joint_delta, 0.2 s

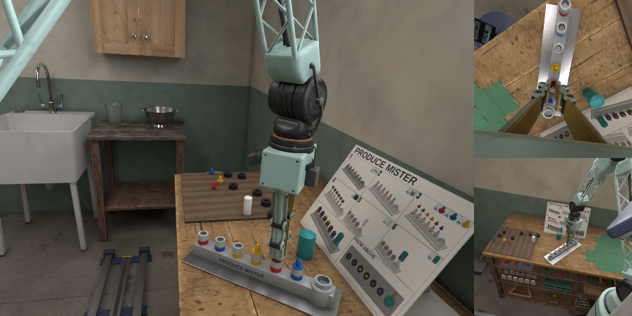R joints 3 31 125 0 24 -109, 634 -33 959, 0 0 -100, 96 27 0, 11. Torso joints 148. Base. Camera 114 -346 1374, 71 62 -33, 67 -74 6

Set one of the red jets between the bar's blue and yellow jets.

R499501504496491505511 B500500500
